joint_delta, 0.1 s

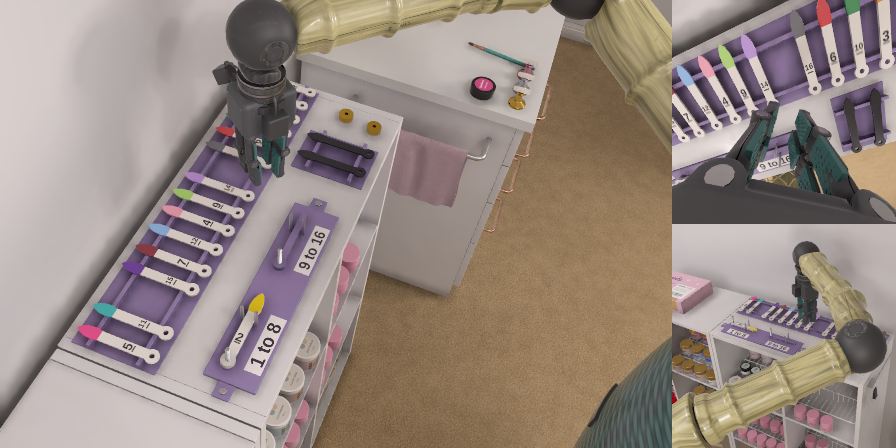R joints 105 26 83 93 104 89 -96, 766 2 83, -1 0 -100, -32 -95 0, 24. Torso joints 557. Camera 289 515 862, 33 -51 -79, -77 -63 9

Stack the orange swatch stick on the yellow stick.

R493526500466486513317500
